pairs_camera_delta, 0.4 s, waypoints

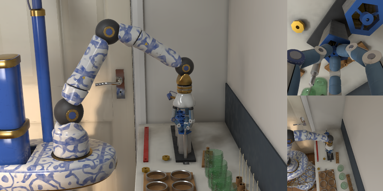R 165 131 1821, 2 97 24, 99 -5 13, 8, tips 0 -13 146, 10 5 146, -10 6 147. Base. Camera 720, -3 -97 -26

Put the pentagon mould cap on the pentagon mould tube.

position x=+0 y=+0 z=+0 grip=+2 thumb thumb_x=+0 thumb_y=-1 thumb_z=+0 index index_x=+1 index_y=+1 index_z=+0 middle middle_x=-1 middle_y=+1 middle_z=+0 | base forward=+0 left=+0 turn_left=+0.0
